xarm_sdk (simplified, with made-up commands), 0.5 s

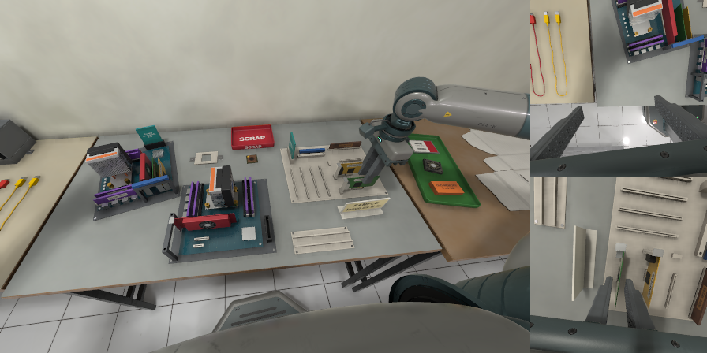R 444 -400 76, 0 0 -100, 99 -10 0, 22. L 426 491 307, 0 0 -100, 3 -100 0, 128. Base. Head -12 52. Camera 127 -15 565, 61 -12 -79, -20 -98 0
right.set_servo_cartesian([444.1, -400.1, 76.3, 179.9, 0.1, 84.3])
right.set_gripper_position(147)
left.set_servo_cartesian([426.0, 491.2, 306.6, -179.9, 0.1, 1.5])
left.set_gripper_position(850)
base.move(0.0, 0.0, 0.0)
head.move(-11.5, 51.7)

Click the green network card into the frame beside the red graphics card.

right.set_servo_cartesian([443.9, -400.3, 60.2, 179.8, 0.2, 84.3])
left.set_servo_cartesian([425.9, 491.1, 306.7, -179.9, 0.1, 1.5])
base.move(0.2, 0.1, 0.0)
